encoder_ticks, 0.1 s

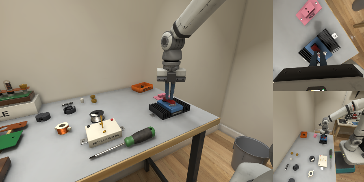R joints 12 6 122 0 52 35, 449 -80 887, 0 0 -100, -73 -68 0, 8. Torso joints 341. Base. Camera 128 344 1107, 74 -57 -35, -62 -78 -3
2180,2117,3430,2048,2642,2448,8,341,0,0,2048

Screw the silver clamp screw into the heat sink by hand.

2182,2115,3432,2052,2640,2792,0,341,0,0,2048
